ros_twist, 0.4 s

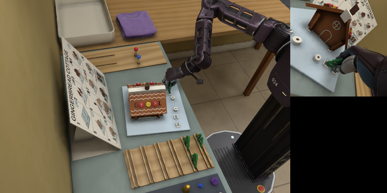R 472 -235 900, 6 -16 -99, 98 -15 8, 2, tips 13 32 105, 20 47 106, 6 47 105, -9 35 47, -18 35 43. Base. Camera 818 435 1750, -20 -58 -79, -96 26 5

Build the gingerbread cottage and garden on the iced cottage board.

twist: {linear: {x: 0.000, y: 0.010, z: -0.010}, angular: {x: 0.00, y: 0.00, z: 0.00}}
gripper: {position: 0.000}
thumb: {thumb_x: 0.000, thumb_y: 0.000, thumb_z: 0.000}
index: {index_x: 0.000, index_y: 0.000, index_z: 0.000}
middle: {middle_x: 0.000, middle_y: 0.000, middle_z: 0.000}
ring: {ring_x: 0.000, ring_y: 0.000, ring_z: 0.000}
little: {little_x: 0.000, little_y: 0.000, little_z: 0.000}
cmd_vel: {linear: {x: 0.000, y: 0.000}, angular: {z: 0.000}}
